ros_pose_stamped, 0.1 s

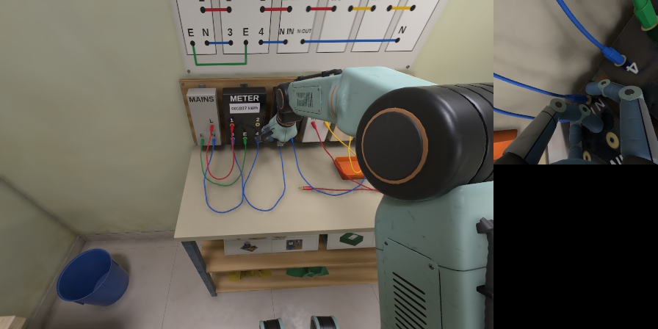R 636 60 69, 40 0 -92, 92 -1 40, 37, tips 0 28 102, 22 13 140, -22 12 139. Base. Camera 75 206 535, 70 -4 -72, -6 -100 0
pose: {position: {x: 0.6363, y: 0.0601, z: 0.0693}, orientation: {x: 0.697, y: 0.687, z: 0.144, w: 0.144}}
gripper: {position: 0.0365}
thumb: {thumb_x: 0.0000, thumb_y: 0.0281, thumb_z: 0.1017}
index: {index_x: 0.0221, index_y: 0.0132, index_z: 0.1397}
middle: {middle_x: -0.0219, middle_y: 0.0118, middle_z: 0.1392}
base: {forward: 0.0000, left: 0.0000, turn_left: 0.000}

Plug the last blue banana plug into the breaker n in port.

pose: {position: {x: 0.6367, y: 0.0601, z: 0.0691}, orientation: {x: 0.697, y: 0.688, z: 0.144, w: 0.144}}
gripper: {position: 0.0249}
thumb: {thumb_x: 0.0000, thumb_y: 0.0281, thumb_z: 0.1002}
index: {index_x: 0.0151, index_y: 0.0082, index_z: 0.1417}
middle: {middle_x: -0.0138, middle_y: 0.0082, middle_z: 0.1405}
